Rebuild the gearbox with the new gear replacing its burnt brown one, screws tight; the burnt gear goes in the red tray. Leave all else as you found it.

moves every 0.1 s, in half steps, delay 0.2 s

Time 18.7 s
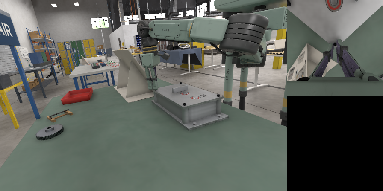C518 R506547430500600500453500412008e566503365

R500500494500382500500
R502500494500382500500e514472503
R504500495500384500500e508488501
R504500495500384500500e508488501
R506500496501380498500e505498497
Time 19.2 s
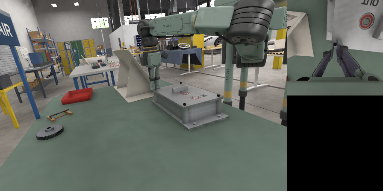C518 R506547429500600500553500415008e570495365

R505500497501380498500e501506496
R507500498500380500500e501504498
R506500500500382500500e503502497
R506500500500380500500e503498499
R506500502501380498500e502496501
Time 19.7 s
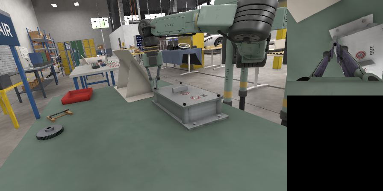C518 R508547428500600500600500509008e572495364

R505500504501382498500e499498502
R505500504500382500500e499498502
R503500505500384500500e499498502
R503500505501382498500e493506502
R501500504501382498500e497498503
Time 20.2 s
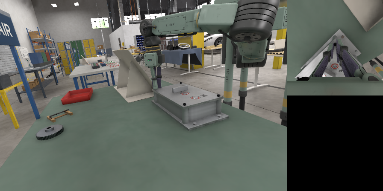C518 R509547429500600500544500590008e572494364

R500500506501380498500e495502503
R498500506500382500500e494500504
R497502503500380500500e493506502
R497502503501388498510e494498504
R499502502501432498500
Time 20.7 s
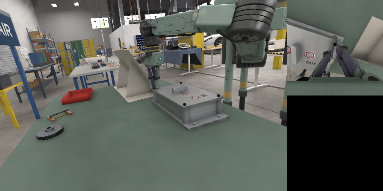C518 R509547430500600500431500572008e571494365

R500502500500476500500
hold
hold
hold
R503498499500550500500
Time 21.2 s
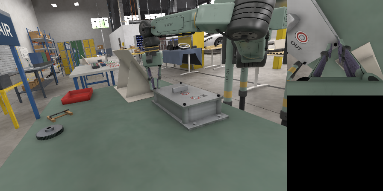C518 R508547431500600500403500526018e571493366

R505498497500600500500
R506500496500620500500e487548489
R504500495500618500500
R502500494500620500500
R500500494499618502500e504506495
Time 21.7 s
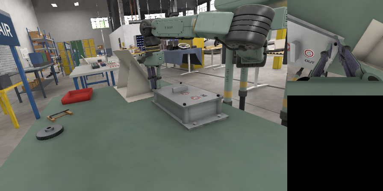C518 R509547430500600500444500583018e569500364

R500502494500618500500e505498497
R500500494500618500500e504492499
R497500497500616500500
R495500496500618500500e502494501
R493500496500618500500
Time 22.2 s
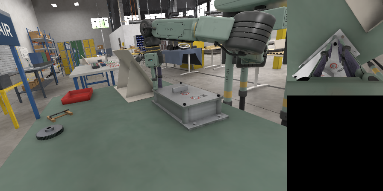C518 R509547429500600500540500592018e569503363

R495498496499620502500e499498502
R494502500500620500500e497500501
R494500500500618500500e495502503
R493500502500618500500e497496503
R493500502500620500500
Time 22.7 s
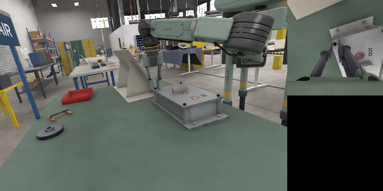C518 R508547428500600500600500493018e568503363

R496500505500620500500e496494505
R496500505500618500500
R498498506499620502500e497498503
R497502508500620500500e499496502
R500500506500618500500e493510502
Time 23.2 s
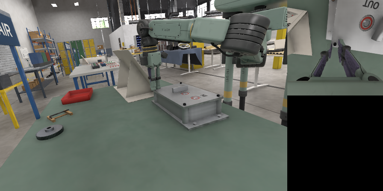C518 R506547429500600500537500407018e567504364

R502500507500614500482
R501500503500568500500
R500500500500522500500
hold
hold
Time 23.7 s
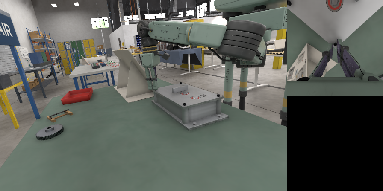C518 R506547430500600500452500412010e565507365

R500500500
R500500500500492500500
R499500497500450500500
R499500496500406500500
R500500494500386500500
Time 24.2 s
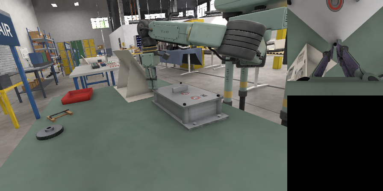C518 R506547430500600500459500409009e565507365

R500500494500384500500
R502500494500380500500e520456503
R504500495500380500500
R506500496500382500500e516472501
R506500496500384500500e506492500
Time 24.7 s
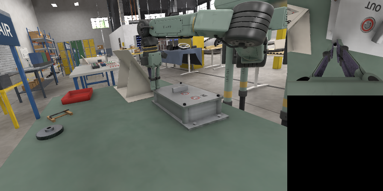C518 R506547428500600500562500421009e569498365

R507500498501380498500e505498497
R507500498501380498500e505498497
R506500500500380500500e501508496
R506500502500384500500e501502498
R506500502500380500500e502494501
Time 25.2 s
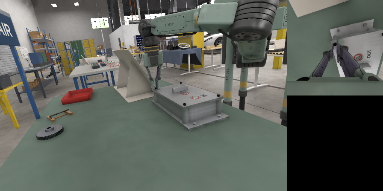C518 R508547428500600500598500521009e572494364

R505500504501380498500e502494501
R505500504501382498500e498506499
R503500505500384500500e497500503
R503500505500380500500e496506501
R500500506500380500500e497496503
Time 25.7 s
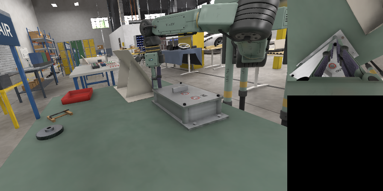C518 R509547429500600500524500597009e572494364

R498500506501382498500e495502503
R498502506501380498500e496504501
R497502503500382500500e493506502
R497502503500380500500e497498503
R495502503500380500500e495502503
